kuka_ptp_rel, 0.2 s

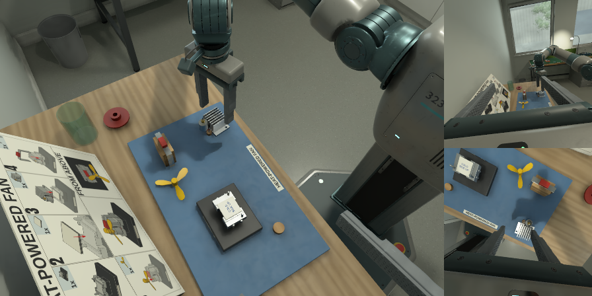R joints -1 104 11 137 -72 83 42, 360 -408 115, 2 6 -100, 11 -99 -6, 72. L joints 66 12 -17 100 -76 81 -19, 571 -34 395, -11 -99 -13, -99 11 1, 128. Torso joints 601. Camera 675 -38 724, -35 -39 -85, -75 67 0

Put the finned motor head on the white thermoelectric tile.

R: PTP_REL {A1 3.21, A2 -2.51, A3 -4.09, A4 0.78, A5 -2.74, A6 2.25, A7 3.84}
L: PTP_REL {A1 -0.05, A2 0.04, A3 0.05, A4 -0.03, A5 0.05, A6 0.03, A7 -0.07}
